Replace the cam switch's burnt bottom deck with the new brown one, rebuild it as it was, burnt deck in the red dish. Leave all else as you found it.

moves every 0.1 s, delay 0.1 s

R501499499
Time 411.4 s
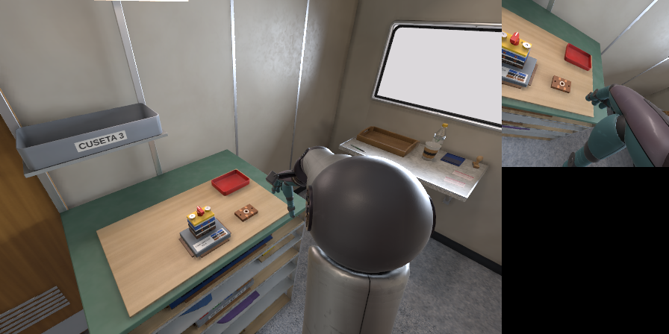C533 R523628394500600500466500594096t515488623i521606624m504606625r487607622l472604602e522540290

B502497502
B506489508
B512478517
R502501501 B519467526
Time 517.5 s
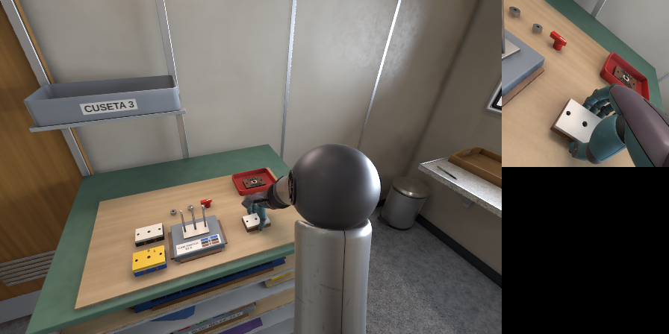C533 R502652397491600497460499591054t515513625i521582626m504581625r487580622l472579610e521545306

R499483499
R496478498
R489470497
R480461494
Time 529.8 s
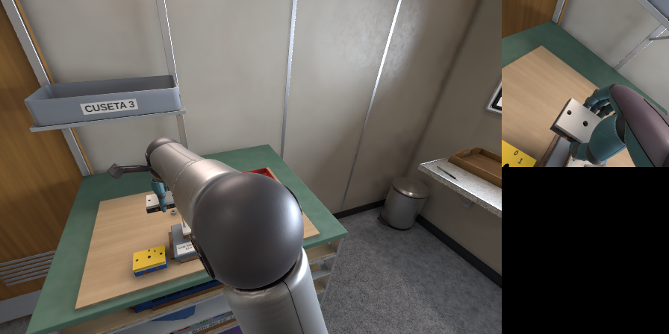C533 R436618384492600497460499591054t515513624i521582626m504581625r488580622l472578609e497544289

R550506501
R539505501
R524503500
hold
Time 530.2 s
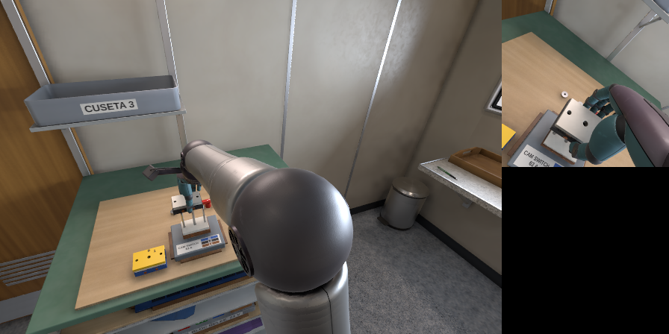C533 R452620385492600497460499591054t515513624i521582626m504581625r488580622l472578609e506541286

R504499499
hold
hold
R502500500498500501500
R503501500495500503500
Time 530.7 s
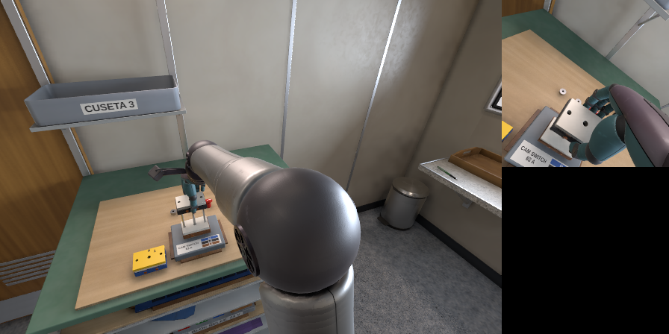C533 R454620385492600497459499591054t515513624i521582626m504581625r488580622l472578609e507540286

R503503500494499504500
R503504500
R502505499
R501506499499500500500
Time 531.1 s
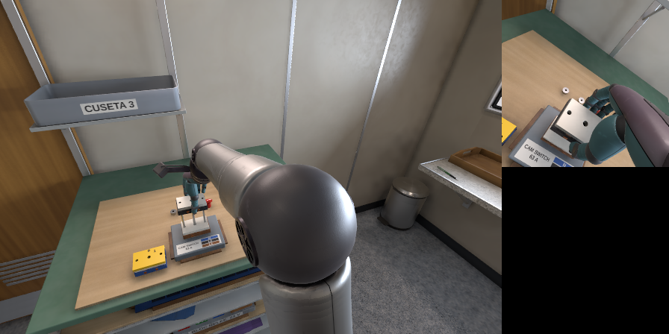C533 R454622385489599492459503591054t515513624i521582626m504581625r488580622l472578609e507541288

R501506499
R502506500
R502506499
R502506499e495502501
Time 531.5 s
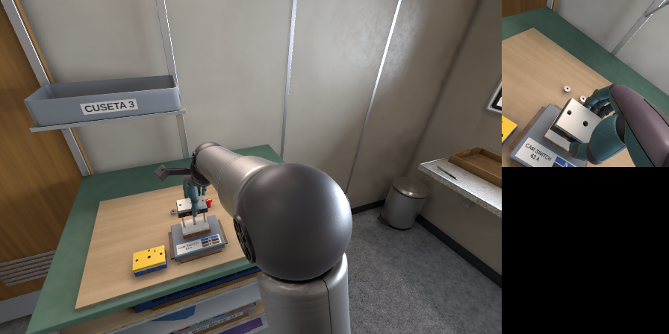C533 R454624385489599491459504591054t515513624i521582626m504581625r488580622l472578609e507541289

R501506499
R501506500
R501505500
hold
